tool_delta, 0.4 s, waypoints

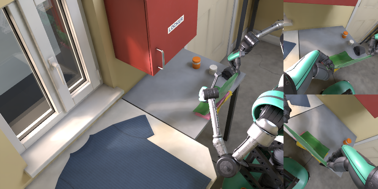R 418 1193 1238, 22 96 -19, -82 28 50, 0, tips 15 41 125, 21 52 126, 4 47 125, -12 47 122, -27 49 109. L 272 1195 1065, 61 74 29, 68 -29 -68, 0, tips 15 -42 122, 21 -55 125, 4 -56 124, -12 -52 122, -28 -54 109. Base. Camera 2169, -7 73 68, 100 9 0

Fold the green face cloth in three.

R500500503t501513496i500491497m500497499l500500500 L498500502499500500500t502498499i500502498m500500500l500500500 B500500500
